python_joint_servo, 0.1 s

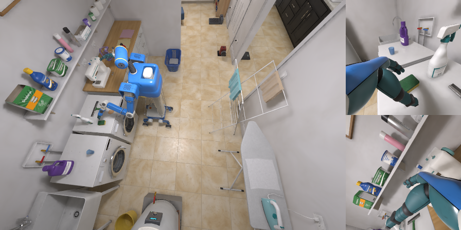R joints 14 31 25 117 86 -62 73, 553 -264 1301, 23 96 15, 96 -20 -21, 96, tips 15 -12 123, 21 106 124, 4 106 125. L joints 8 25 -1 114 -15 -91 102, 565 398 1003, 58 -3 -81, -4 -100 0, 82, tips 15 1 125, 21 -94 126, 4 -98 125. Torso joints 730. Base. Camera -524 886 2363, 8 -38 -92, -99 -10 -5
right.servo_j([0.237, 0.543, 0.438, 2.035, 1.497, -1.073, 1.278])
right.gripper.move(0.096)
right.move_thumb(0.015, -0.012, 0.123)
right.move_index(0.021, 0.106, 0.124)
right.move_middle(0.004, 0.106, 0.125)
left.servo_j([0.134, 0.430, -0.009, 1.986, -0.255, -1.585, 1.782])
left.gripper.move(0.082)
left.move_thumb(0.015, 0.001, 0.125)
left.move_index(0.021, -0.094, 0.126)
left.move_middle(0.004, -0.098, 0.125)
torso.move(0.730)
base.move(0.000, 0.000, 0.000)

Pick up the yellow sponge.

left.servo_j([0.196, 0.423, 0.034, 1.837, -0.322, -1.583, 1.869])
left.gripper.move(0.086)
left.move_thumb(0.015, 0.003, 0.124)
left.move_index(0.021, -0.098, 0.126)
left.move_middle(0.004, -0.097, 0.125)
